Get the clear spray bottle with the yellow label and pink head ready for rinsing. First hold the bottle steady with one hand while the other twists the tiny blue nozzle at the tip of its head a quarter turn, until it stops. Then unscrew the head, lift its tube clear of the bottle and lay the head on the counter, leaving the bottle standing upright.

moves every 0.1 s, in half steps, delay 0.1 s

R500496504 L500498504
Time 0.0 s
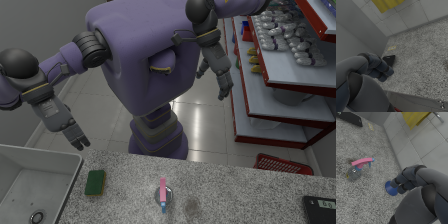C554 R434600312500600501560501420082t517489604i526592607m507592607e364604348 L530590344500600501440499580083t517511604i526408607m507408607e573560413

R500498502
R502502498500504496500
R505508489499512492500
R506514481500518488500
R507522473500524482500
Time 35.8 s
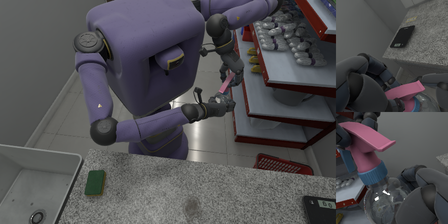C554 R556643370540547579589500455058t516505606i526579607m507579607e447619322 L555615372501600501412500548012t517474605i526447606m507447606e592564432

R499492502502522501500 L496500502500412500500e420410459
R500492500500524500500 L497500500500402500500e414424457
R500492500500526500500 L499498502498400499500e422452458
R499492502502522501500 L498498503498412499500e442478463
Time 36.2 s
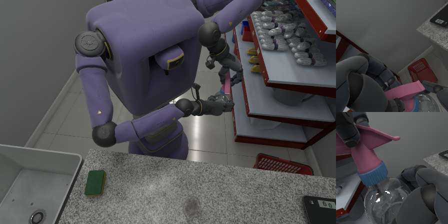C554 R556642370551548572582500442058t515505606i526579607m507579607e444633328 L555614372501600502401501489012t517474605i526447606m507447606e575548424

R499494502502518501500t504541491i500469493m500482498 L498498503500428500500e454484472
R500498500500512500500 L498494503500452500500e465486483
R499506502500506500500 L496492502499480502500
R498512503 L496488502
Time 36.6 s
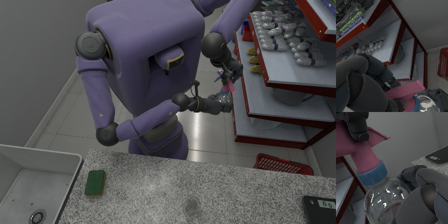C554 R556642369559547566574500433058t516505606i526579607m507579607e444638332 L555613372502600502416502446012t517474605i526447606m507447606e567545420

R499512504 L498486503
R499508504 L499490502
hold
R499498502
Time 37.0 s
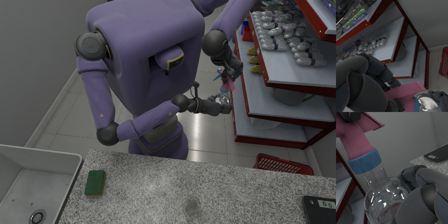C554 R556645370559547565574500433058t516505606i526579607m507579607e443639333 L555612372501600501416501446012t517474605i526447606m507447606e567544421

hold
hold
hold
L499498504
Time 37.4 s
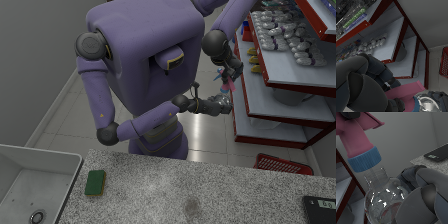C554 R556645370559547565574501433058t516505606i526579607m507579607e443639332 L555612372501600501416501446012t517474605i526447606m507447606e568544421

L501498506
hold
hold
hold
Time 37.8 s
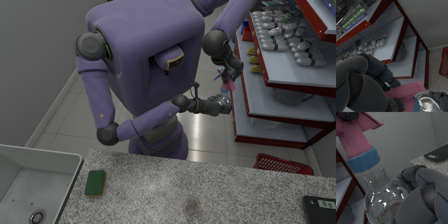C554 R556645370559547565574501433058t516505606i526579607m507579607e443639332 L555612372501600501416501446012t517474605i526447606m507447606e568544421

E495509
E482528
E469545
E467548
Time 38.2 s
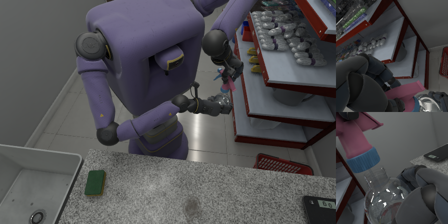C554 R556645370559547565574501433058t516505606i526579607m507579607e443639332 L555612372501600501416501446012t517474605i526447606m507447606e568544421

hold
hold
hold
hold
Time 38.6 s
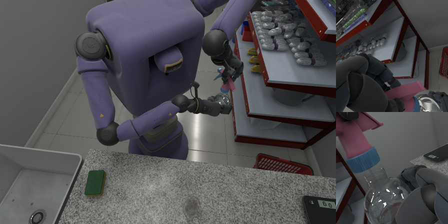C554 R556645370559547565574501433058t516505606i526579607m507579607e443639332 L555612372501600501416501446012t517474605i526447606m507447606e568544421

hold
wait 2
R498502503 L499492502
R498508503 L499486502
R499518502 L496476502
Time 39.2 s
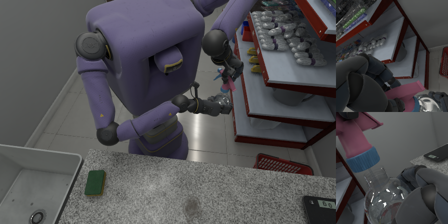C554 R556646370559547565574501433058t516505606i526579607m507579607e443640333 L555611372501600501416501446012t517474605i526447606m507447606e568544421

R501526503 L496468502e490486506
R500532504 L499462502e481476510
R500534504 L499460502e475472511
R498532503 L496464502e482480508
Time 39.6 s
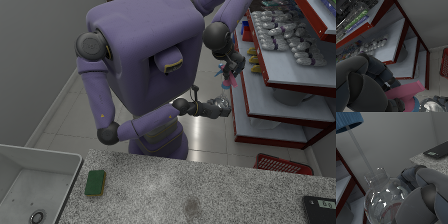C554 R556652370559547566574501433058t516505606i526579607m507579607e442643335 L555604372501600501416501446012t517474605i526447606m507447606e564539424

R499524502 L496470502e491490504
R499516502 L499478502
R497508498500502500500 L501488503
R483502481500510500500e480506503 L499494502
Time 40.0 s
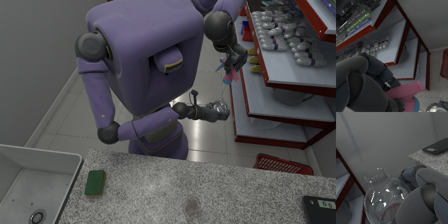C554 R556658370559547565574501432058t516505606i526579607m507579607e441645337 L555599372501600501416501446012t517474605i526447606m507447606e563537425

R468502459500520500500e459514507
R450504437499532502500e441524515
R439506422499540502500e428528521
R434508414499546502500e428526526 L495500497498508499500
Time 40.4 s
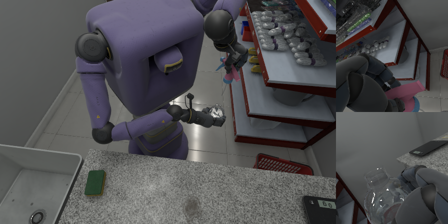C554 R546660356572548551557501418058t516505606i526579607m507579607e429649340 L554599372501600501416501446012t517474605i526447606m507447606e563537425

R433508411499548502500 L491506492497520498500
R432508409499546502500 L486512488494532494500
R432508409501546503500e445508524 L485518482492542493500
R432508409501546503500e452504519 L482520478492548493500
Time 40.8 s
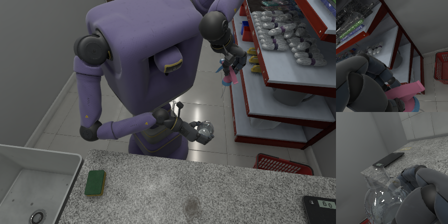C554 R534662338583549526530501405058t516505606i526579607m507579607e415653346 L552601369503600498408502462012t517474605i526447606m507447606e563537425

R432506409499544502500e459502516 L481522477490552494500
R433506411499542502500e464500514 L479524476490552494500e517512498
R434504410500540500500e469498510 L479522476490552494500
R432504409500540500500e474496506 L479522476490552494500
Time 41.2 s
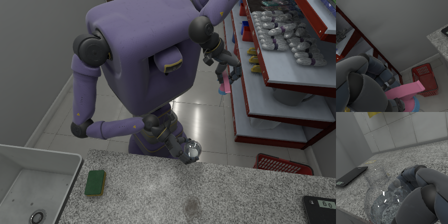C554 R517663315587550495494501400058t516505606i526579607m507579607e406653349 L548607362505599488400506504012t517474605i526447606m507447606e565539425

R431502410499540502500e480494503 L481522477491552492500
R433500411499538502500e486494501 L482522476489554491500
R437502413500536500500e491496500 L483522477490552494500
R441510418500534500500e497498501 L482522478490552494500
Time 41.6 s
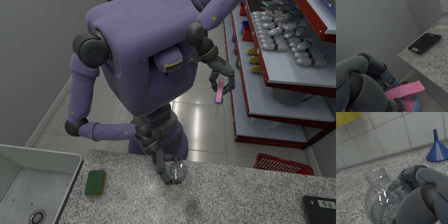C554 R503664297582550474469501405058t516505606i526579607m507579607e402652350 L544612357504598480408512538012t517474605i526447606m507447606e568541425

R448522429500530500500e503502502 L481522477490552494500
R466538458500520500500e507510508 L481524477490552494500
R486550485500510500500e511516513 L482524476490554494500e539538499
R497544498 L483522477490552494500
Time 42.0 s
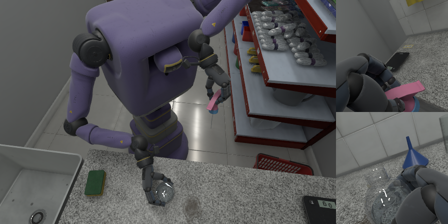C554 R493671283576550459452501412058t516505606i526579607m507579607e402653351 L539618351499596472431520570012t517474605i526447606m507447606e575546425

R501530503 L483522477490552494500
R502514505 L483522477488552493500
R500502504 L483522474488552493500t503467483e530538501
L483522474491552492500e524538498
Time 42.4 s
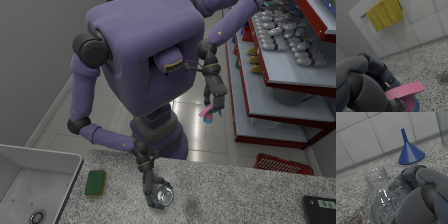C554 R493676283576549458451501413058t516505606i526579607m507579607e403655353 L534624344490593466469530590012t517474605i526447606m507447606e582554425

R500502504502500501500 L483522474490554494500e524540498
R500502504 L483522474490554494500e521540496
L483522474490552494500
L483522474490552494500
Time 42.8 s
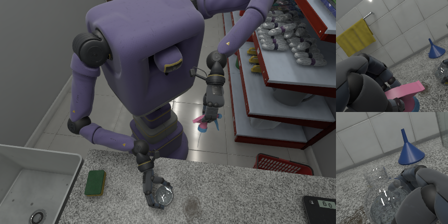C554 R493676283576549458451500413058t517505606i526579607m507579607e403654353 L531628338482592465504536593012t517474605i526447606m507447606e586563424

L483522474490552494500
L483522474490552494500
L482520476490550494500
L482518478491544495500
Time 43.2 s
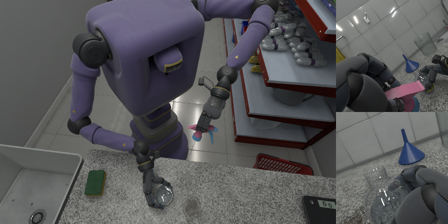C554 R493676283576549458451500413058t517505606i526579607m507579607e403654353 L527634332472590467540542581012t517474605i526447606m507447606e586573420

L485514482494538494500
L489510487495530497500
L492508491495522497500
L495504497497512498500
